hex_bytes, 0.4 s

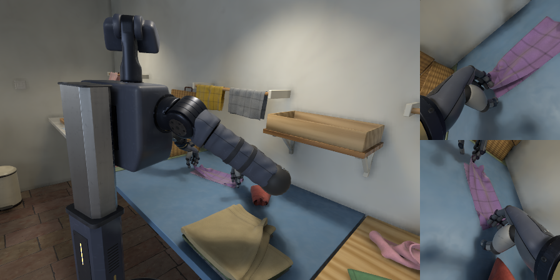R 159 516 1060, 0 100 0, -21 0 98, 44, tips 15 18 124, 21 76 125, 4 77 125, -13 76 122, -28 79 109. L -75 504 1234, 1 100 3, -68 3 -74, 30, tips 15 -24 124, 21 -69 126, 4 -69 125, -13 -70 122, -28 -72 110. Base. Camera 556, 1 27 96, 100 -5 0

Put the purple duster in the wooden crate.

8A497A7347DB8096007588008008008008008008008008008008008008008008007F282083D7EE8237FFAFB800800800800800800800800800800800800800800800800800800
